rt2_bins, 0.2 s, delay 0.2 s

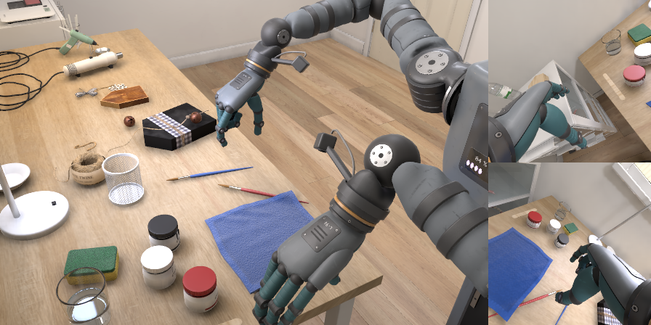R 326 -427 934, -1 3 -100, 99 10 -1, 49, tips 15 2 124, 15 87 122, 6 44 74, -10 40 66, -21 39 60. L 453 -14 951, 0 0 -100, -100 0 0, 96, tips 15 12 123, 21 -106 124, 4 -106 125, -13 -107 122, -28 -104 102. Camera 704 303 1457, -38 -72 -58, -88 47 0

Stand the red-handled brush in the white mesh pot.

0 125 126 119 132 128 141 192 129 131 126 130 122 127 128 128 128 128 128 128 128 128 128 128 128 128 128 128 128 0 128 128 128 128 128 128 128 128 128 128 128 128 128 128 128
